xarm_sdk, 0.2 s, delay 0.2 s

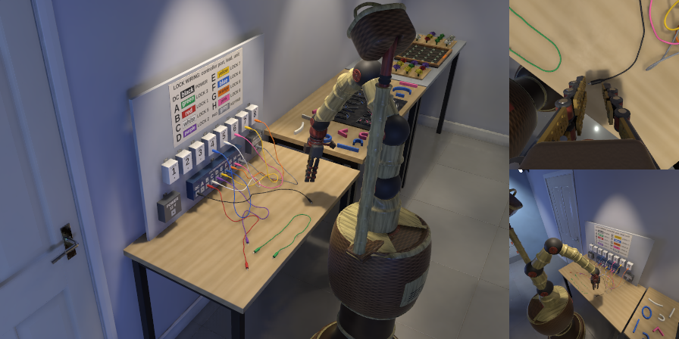R 470 -82 152, 6 10 -99, 85 -53 0, 26. Base. Camera -832 1452 1453, 62 -57 -54, -67 -74 1
arm.set_servo_cartesian([469.8, -82.5, 152.3, -179.7, -6.5, 58.2])
arm.set_gripper_position(164)
base.move(0.0, 0.0, 0.0)

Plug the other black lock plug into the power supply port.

arm.set_servo_cartesian([472.0, -86.0, 144.7, -179.9, -6.0, 76.5])
